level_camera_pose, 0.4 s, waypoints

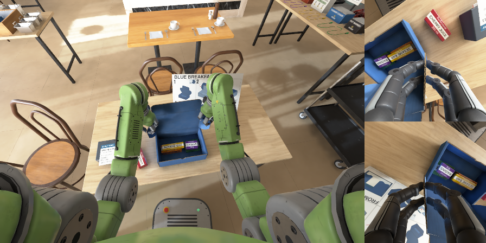R 125 620 410, -4 100 5, -79 0 -61, 0, tips 19 -7 146, 18 5 145, -18 7 146, -18 -6 145. L -160 618 361, 1 100 6, -95 -1 32, 0, tips 19 6 147, 18 -7 145, -18 -7 146, -18 5 145. Base. Head 0 57. Camera 829, 0 84 54, 100 0 0
R531655352496600505421500439000t500500500i500500500m500500500r500500500 L460655340501600506405499532000t500500500i500500500m500500500r500500500 B500500500 E500500

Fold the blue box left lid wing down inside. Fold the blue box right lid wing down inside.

R527655350498600508404500473001t500522487i500472483m500469481r500527483 L465655339499600509400500493000t500477487i500528483m500530482r500473483
